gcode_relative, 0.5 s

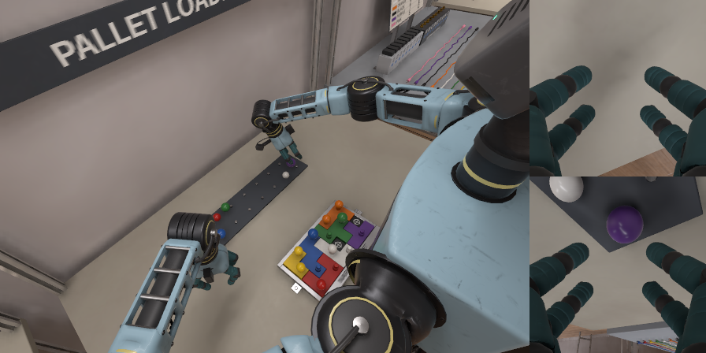R 542 -226 940, -24 -35 -90, 84 -54 -2, 43, tips 19 -30 131, 19 30 131, -19 29 131, -19 -30 131. L 375 264 1009, 0 0 -100, -58 -81 0, 40, tips 18 28 131, 19 -28 131, -19 -28 131, -19 28 131. Base. Camera 92 326 1651, 49 -43 -76, -73 -68 -8

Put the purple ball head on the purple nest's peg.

T1 G91 G1 X0.3 Y-1.0 Z0.3 A0.2 B-0.3 C-0.2 S43.2
